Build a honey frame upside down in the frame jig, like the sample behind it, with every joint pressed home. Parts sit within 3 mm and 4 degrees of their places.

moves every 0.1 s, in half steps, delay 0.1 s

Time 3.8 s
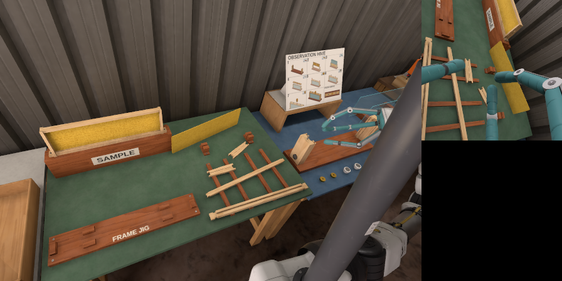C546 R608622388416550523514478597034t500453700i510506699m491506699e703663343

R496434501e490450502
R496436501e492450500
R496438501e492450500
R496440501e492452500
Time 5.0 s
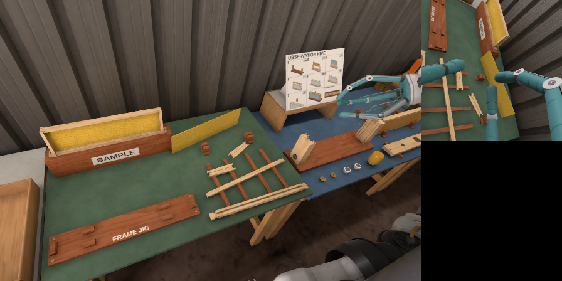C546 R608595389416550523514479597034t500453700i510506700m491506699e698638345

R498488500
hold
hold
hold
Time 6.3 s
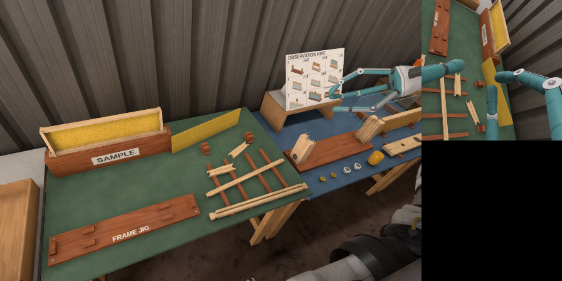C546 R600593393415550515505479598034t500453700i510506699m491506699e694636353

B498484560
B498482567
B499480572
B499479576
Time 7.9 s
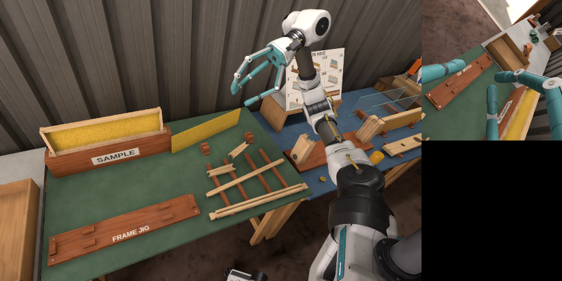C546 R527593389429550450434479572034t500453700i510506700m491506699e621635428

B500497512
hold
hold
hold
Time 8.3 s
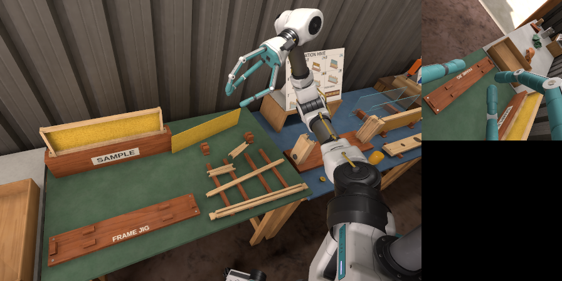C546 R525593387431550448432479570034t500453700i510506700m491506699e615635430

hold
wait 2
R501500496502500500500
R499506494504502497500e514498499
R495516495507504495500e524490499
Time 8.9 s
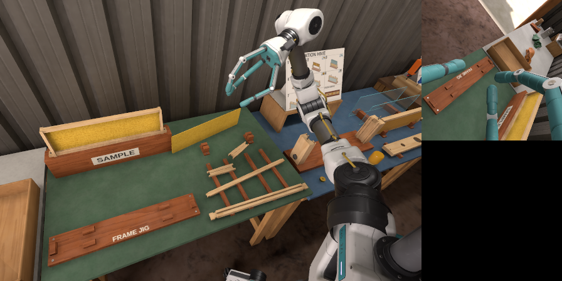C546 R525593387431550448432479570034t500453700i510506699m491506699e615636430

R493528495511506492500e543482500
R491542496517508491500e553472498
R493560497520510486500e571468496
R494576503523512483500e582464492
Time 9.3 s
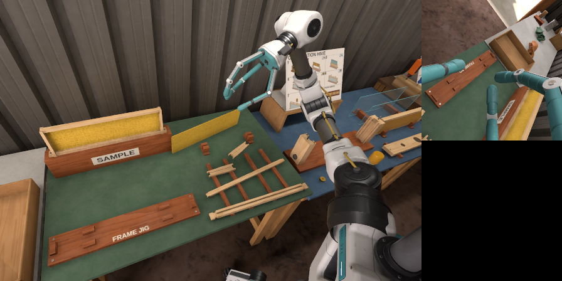C546 R524598387431555452433478571034t500453700i510506700m491506699e620633430

R502594510525514481500e591454486
R509608517524516479500e606454481
R523624524524518475500e619448471
R538638529523518473500e627444463
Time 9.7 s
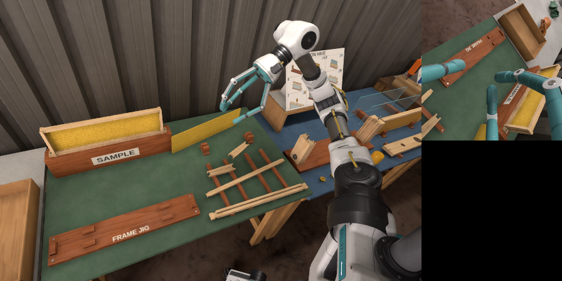C546 R523613390434567465436475573034t500453700i510506700m491506699e632627429

R556646534521518471500e631442452
R574654534517518472500e639450440
R592654531511520473500e637452428
R609656524505520475500e637462418
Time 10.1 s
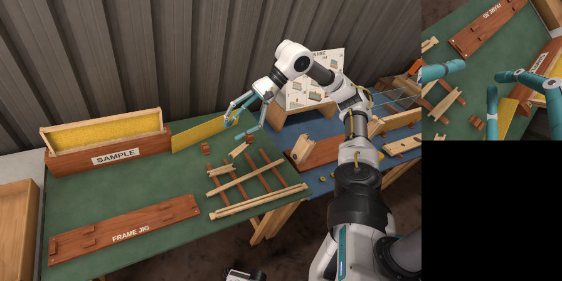C546 R531637396443580480440475576034t500453700i510506699m491506699e651619423

R619652513499520476500e631470411
R624644498496520478500e626478404
R625632482493520483500e615484398
R620620466489520486500e608488395
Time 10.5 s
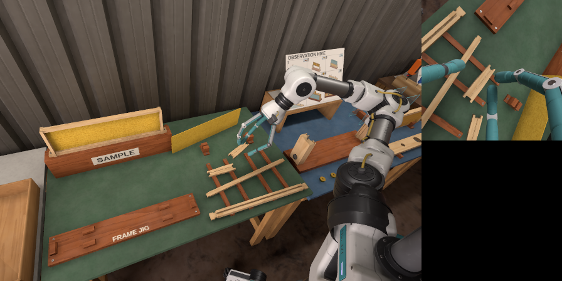C546 R550662400452587487445482582034t500453700i510506699m491506699e672613410

R611604454486520491500e595496394
R599590442485518495500e583498394
R583574437483516497500e574502400
R567560436484516501500e561506407
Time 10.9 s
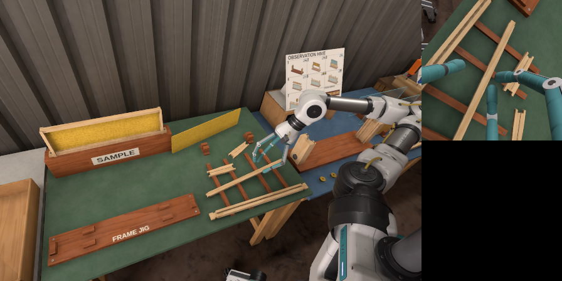C546 R568681394456589487454490588034t500453700i510506699m491506699e688612393

R551546439484514501500e550508421
R538534446486512503500e540510431
R526524456490510502500
R516516466493506503500
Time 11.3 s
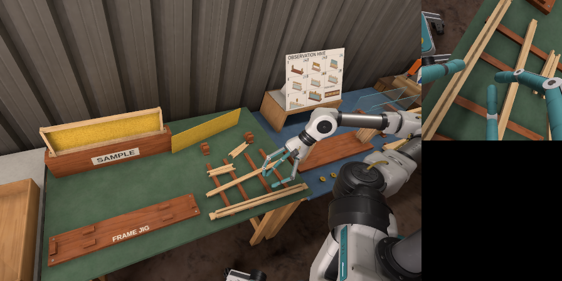C546 R578690384453587482462498593034t500453700i510506699m491506699e699613377

R508508478496504501500
hold
hold
hold
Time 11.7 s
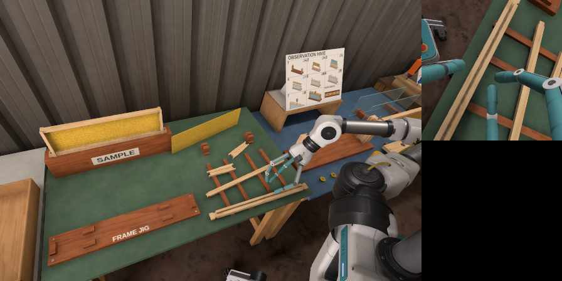C546 R580692380452586481464500593034t500453700i510506699m491506699e700613374

hold
hold
hold
R496500499
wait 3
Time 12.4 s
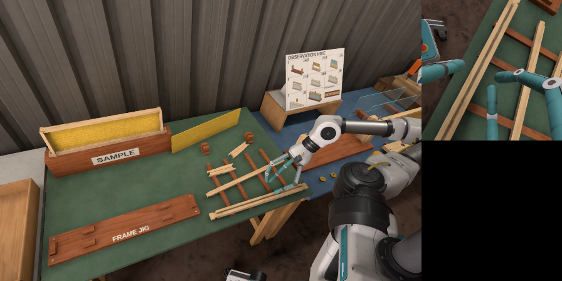C546 R580692381452586481464500593034t500453700i510506699m491506699e700613375

hold
R498514498
R496530499
R494550499
R493562497
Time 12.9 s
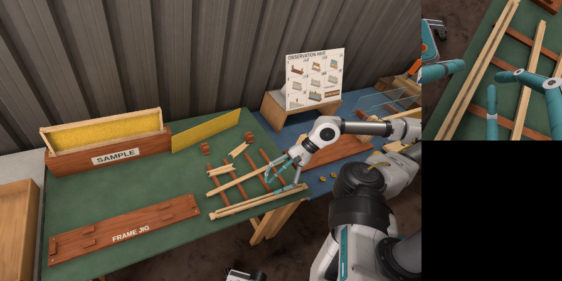C546 R579694381452586481465501593034t500453700i510506699m491506699e699613376

R493570497500500502500
R493572495e485522529
R493568495e487522529
R493560495
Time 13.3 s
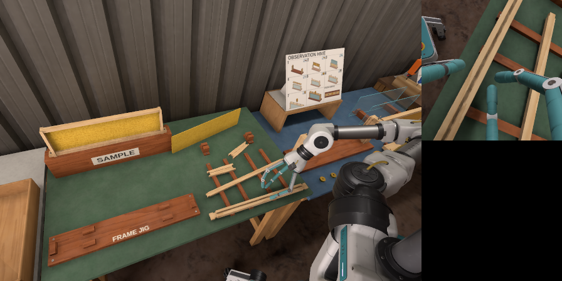C546 R578704380452585481464500593034t500453700i510506699m491506699e697614381

R493550497
R493542495
R493536495
R493532495
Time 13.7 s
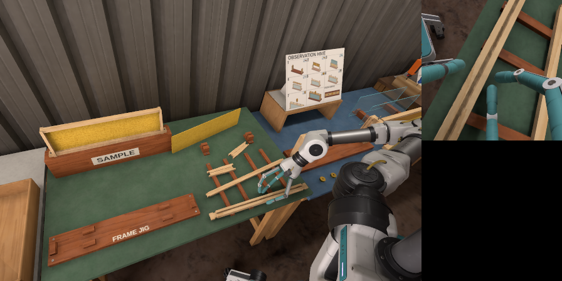C546 R577713380451585481464500593034t500453700i510506699m491506699e694617386

R495522495
hold
R497504496
hold
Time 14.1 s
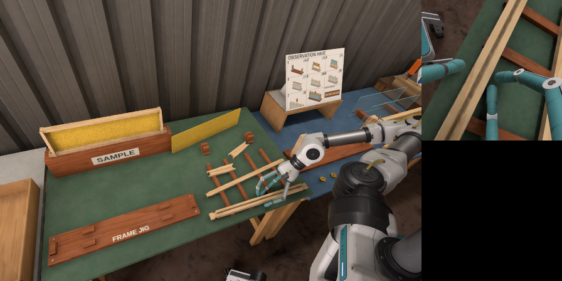C546 R577718380451585481464500593034t500453700i510506699m491506699e692618389

hold
hold
Rt500503500i498499500m502499500
Rt500505500i496497500m503498500
Rt500505500i496497500m503498500
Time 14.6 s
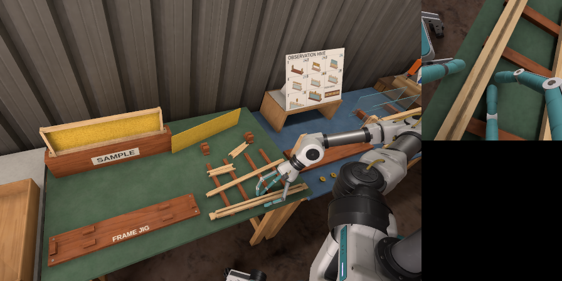C546 R577718380451585481464500593033t500453700i509505699m491506699e692618389

Rt500505500i496497500m503498500
Rt500505500i496498500m503498500
Rt500505500m504498500
Rt500505500m504498500
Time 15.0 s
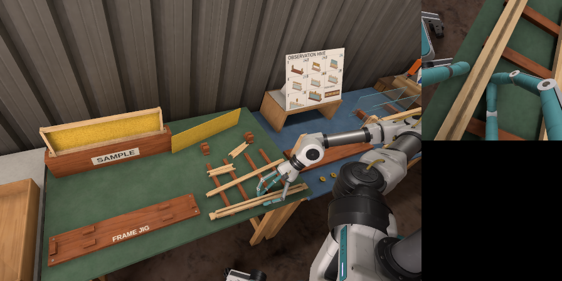C546 R577718380451585481464500593022t500460700i505502700m494503699e692618389

Rt500505500
Rt500507499i490495496m509495496
Rt500522494i472485485m527485485
Rt500536487i456476470m543476471
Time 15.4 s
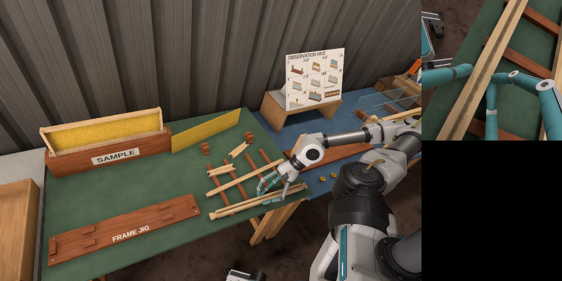C546 R577718380451585481464500593017t500465700i504501700m496502700e692618389

Rt500540486i452473465m547473466
Rt500539486i451472464m548472465
Rm548472466
Ri452471465
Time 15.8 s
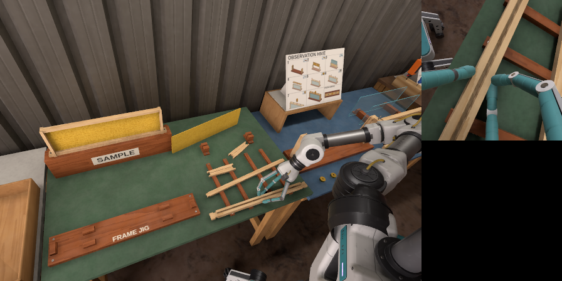C546 R577718380451585481464500593013t500469698i503502700m497502699e692618389

hold
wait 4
R500478498
R493458497e511498484
R472434491e498502500
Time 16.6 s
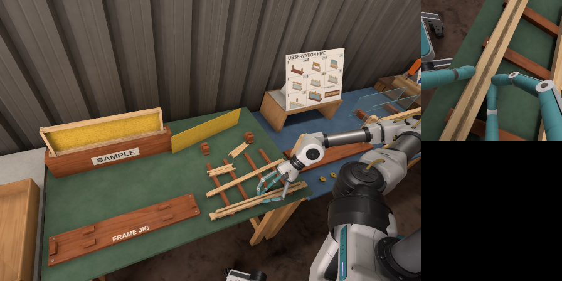C546 R576717380451585481464500593013t500469698i503502700m497503699e692618389

R444422482
R403420474
R373428466
R350440460
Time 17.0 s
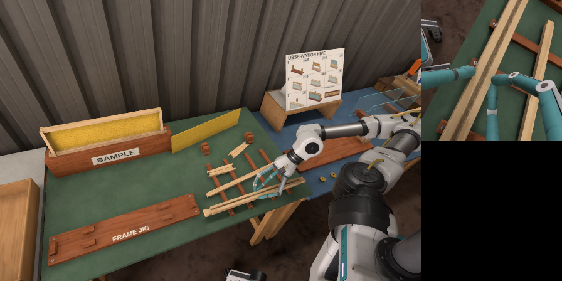C546 R567705378452586481464500593013t500469698i503502700m497503699e689618393

R339450456
R332458455
R330464454
R328470452
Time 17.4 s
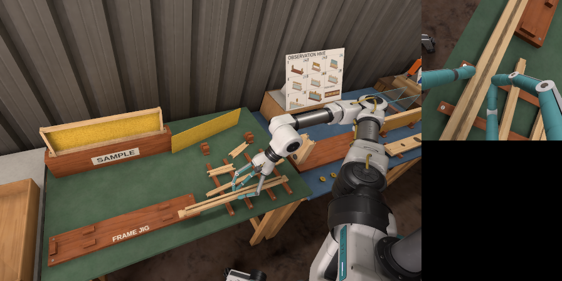C546 R539697371452586481464500593013t500469697i503502700m497503699e652625423

R330474452e282516561
R329478450
R332482451
R332488451
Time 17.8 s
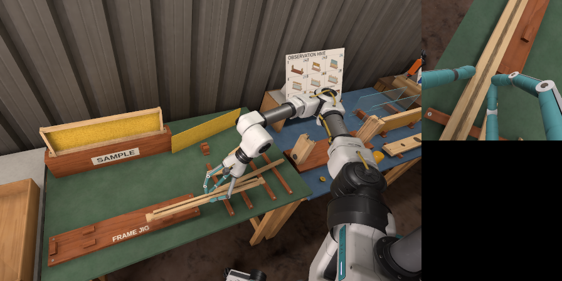C546 R514694365452586481464501593013t500469697i503503700m497503699e625628430

R332494451
R332498453500498502500
R332502453e342508462
R332506453e348510450
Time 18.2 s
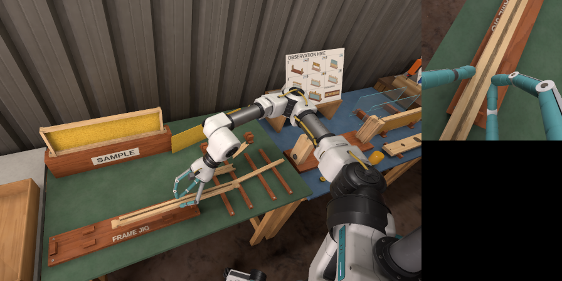C546 R484694357452586481464501593013t500469697i503502700m497503699e586629427

R334512453e356512442
R336524455e363520433
R343536457e374524429
R366552463
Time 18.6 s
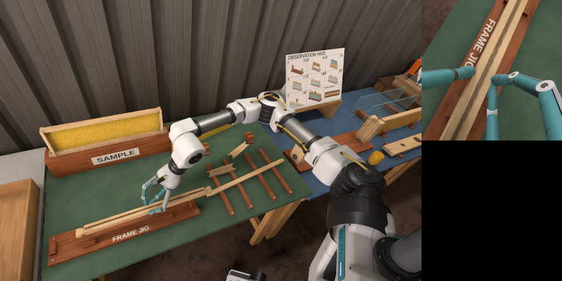C546 R457698350453586481463501593013t500469697i503503700m497503699e563631417

R395564472
R435564482
R468556492
R489536496
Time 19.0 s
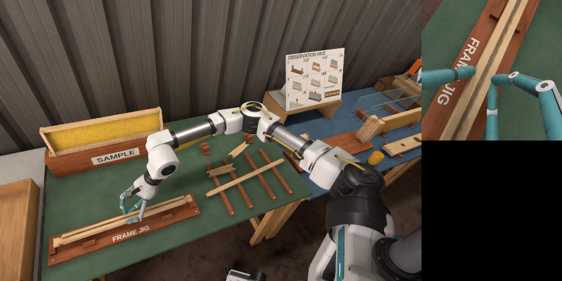C546 R444707347452586481463501593013t500469697i503503700m497503699e553635410

hold
R502506498
R502500498500500502500
hold
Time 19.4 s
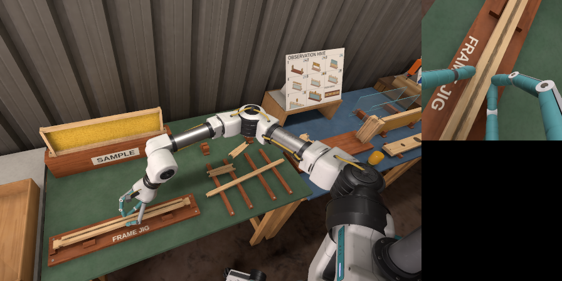C546 R443710347452585481463500593013t500469697i503503700m497503699e552638408

hold
R504506497
R505514495
R506518497
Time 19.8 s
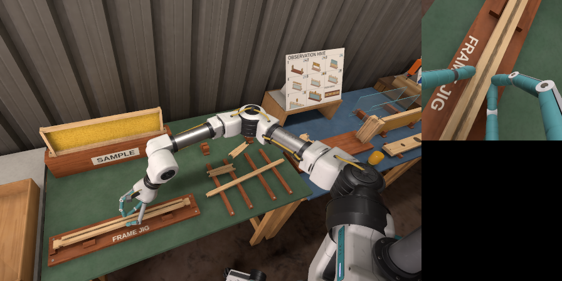C546 R443711347451585481463500593013t500469697i503503700m497503699e553638409

R504518497
R504516497
R502514498
R501512496
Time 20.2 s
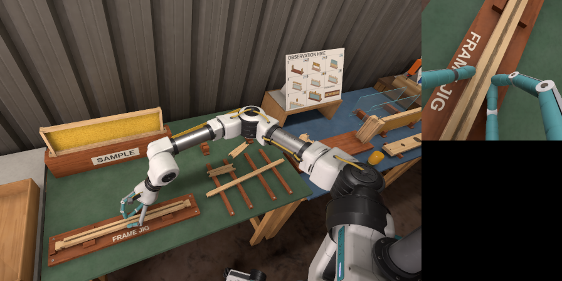C546 R443715347451585481463500593013t500469697i503503700m497503699e553640409

R501512496
R502510498
R502508498
R502504498
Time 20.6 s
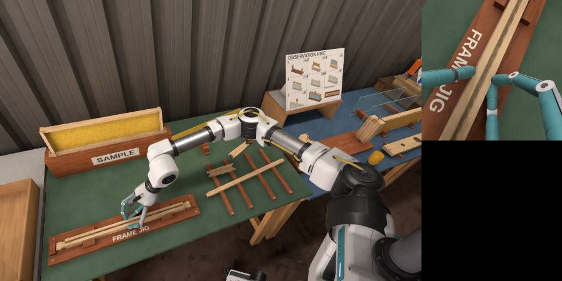C546 R443717346451585481464500593013t500469697i503503700m497503699e553641408

hold
hold
Rt500479501i507503500m494503500
Rt500476502
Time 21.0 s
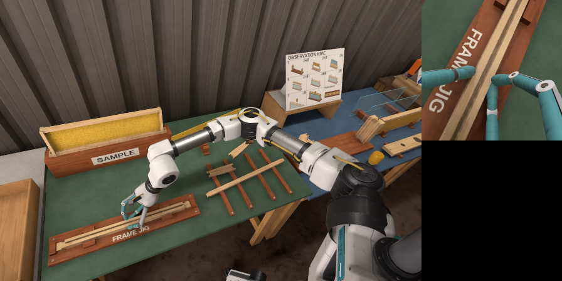C546 R443717346451585481464500593013t500469698i503502700m497503699e553641408

Rt500474502
Rt500486500
Rt500500499
R502498498t500506500
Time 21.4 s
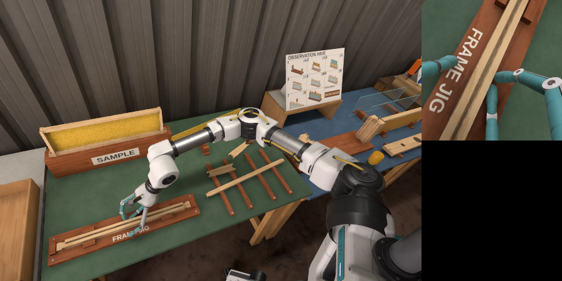C546 R443717346451585481463500593041t500441699i510505700m491505699e553641408

hold
hold
Rt500501500
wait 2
Rm499500501
hold
R504498497
Rm498500501
Rm497500501
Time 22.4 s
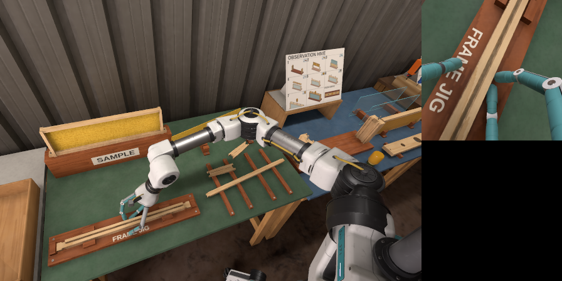C546 R444717346451585481463500593036t500448699i510505700m491505700e553641408

Rm496500501
Rm495500501
Rm494500500
hold
R502498498m494500501
R500494502m495501502
R501486504m496501502
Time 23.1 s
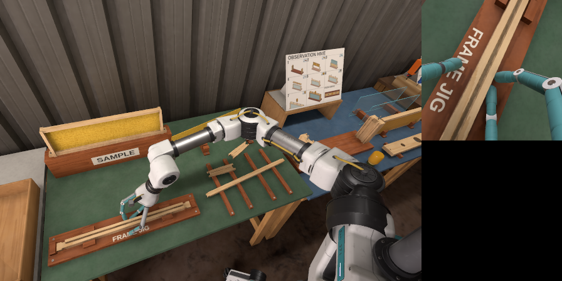C546 R444717346451585481463500593037t500448699i510505700m490505699e553641408

R505470507502502500500m498501503
R512450508m501501502
R533434522503500495500t500499500m504500499
R554426538506500489500
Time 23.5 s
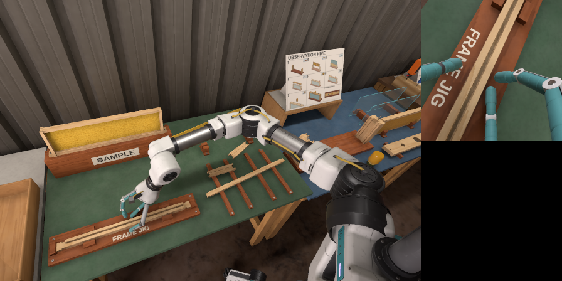C546 R445712348451585482464499593038t500448699i510505700m488506702e554639409

R576430556508500478500m502499498
R588440566512500469500t500499500
R593452571515498464500
R596460573517498460500
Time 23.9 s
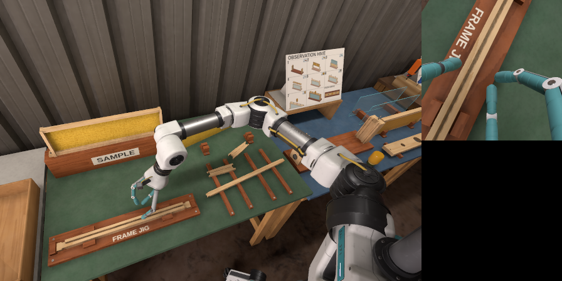C546 R457703357461591486464499593037t500447699i510505700m491505699e559632414

R598468577516498458500
R598472577516500458500e521460512
R599478579516500458500
R598480577516500458500
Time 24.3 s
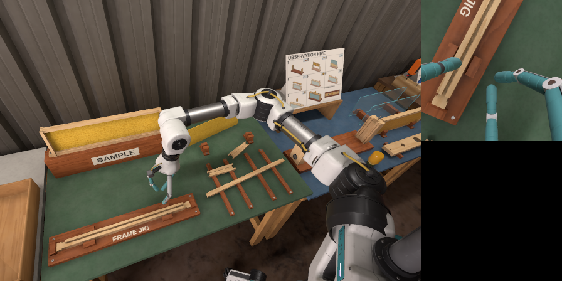C546 R474698370482598494463499593037t500447699i510505700m491505699e564625418

R598484577518498456500
R599488579518498456500
R599492579518498456500
R599496579516500458500
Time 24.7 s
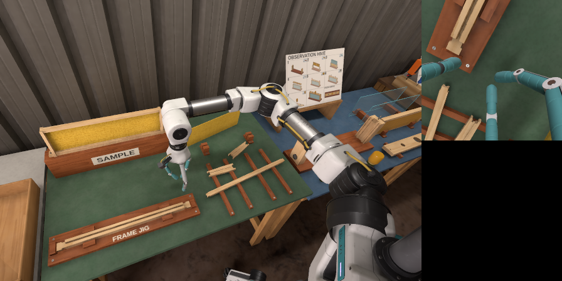C546 R491697384505600503462499592037t500447699i510505700m491505699e567621419

R599500579516500458500
R599504579516500458500
R599508579518500456500e513486506
R599514579518498458500e511466502
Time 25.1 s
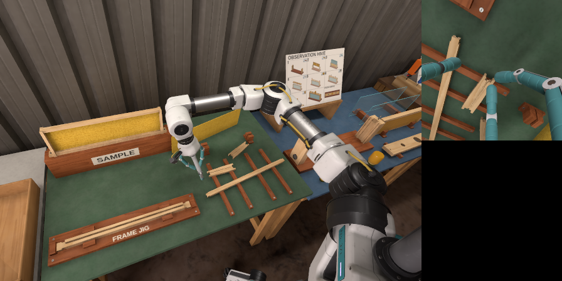C546 R508697398527595512462500592037t500447699i510505700m491505699e571620421

R599520579517498460500e515462503
R598528577513500463500e520480506
R591544570511500471500
R579556560508500480500
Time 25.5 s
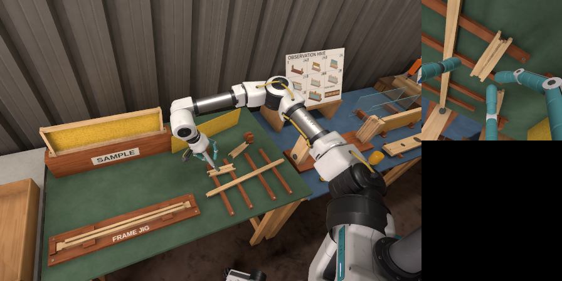C546 R525700411547586519461500592037t500447699i510505700m491505699e573615422

R552562539506500489500
R530554519
R511536506
hold
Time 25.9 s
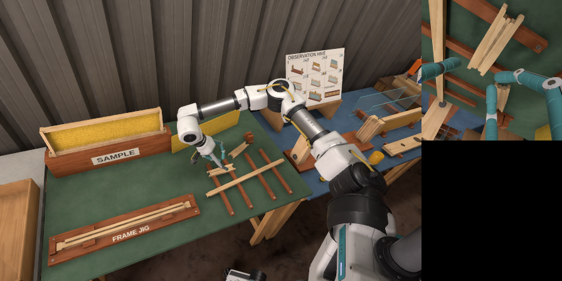C546 R534709418553582522461501592037t500447699i510505700m491505699e576618423

hold
hold
hold
R504512497
R506526499
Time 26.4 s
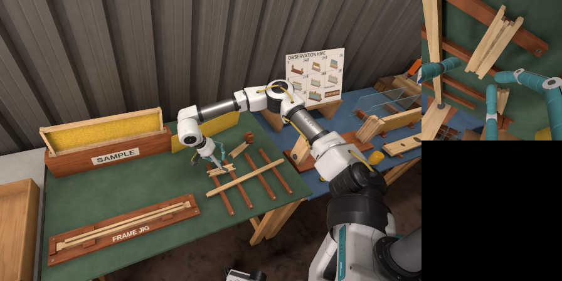C546 R534711418553582522461500592037t500447699i510505700m491505699e576619423

R508536500
R509538502
R509534502500500500500
R508530500
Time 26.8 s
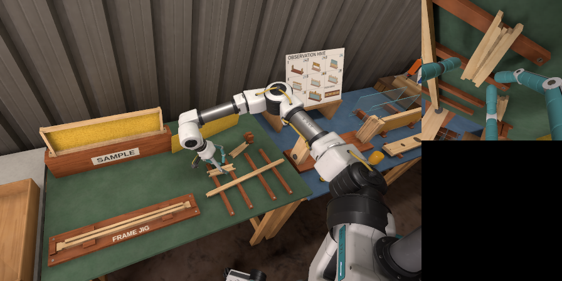C546 R535717418553582522461500592037t500447699i510505700m491505699e576622423

R508520498
hold
R502502498
hold
